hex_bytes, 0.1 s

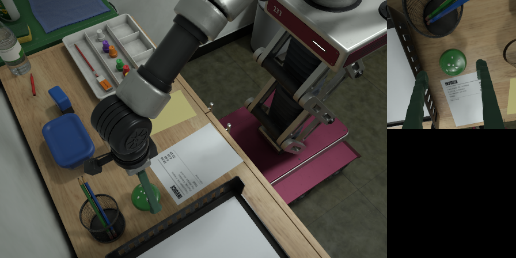R -111 714 307, 1 100 1, -54 0 84, 96. Camera 799, 0 84 55, 100 0 0

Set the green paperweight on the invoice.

7FF80C8487FF7F8800100
